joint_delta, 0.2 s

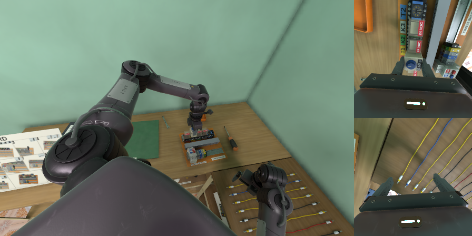R joints 0 -3 -15 103 -11 -104 26, 432 -102 59, 0 0 -100, 0 -100 0, 110. L joints 90 46 -115 86 -66 2 -85, 510 282 95, 0 0 -100, -57 -82 0, 43. Torso joints 805. Base. Head 43 48. Camera 114 56 714, 49 46 -75, 68 -73 0

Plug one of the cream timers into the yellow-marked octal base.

R500500500501500500500500 L492498499496507496499491 B500500500
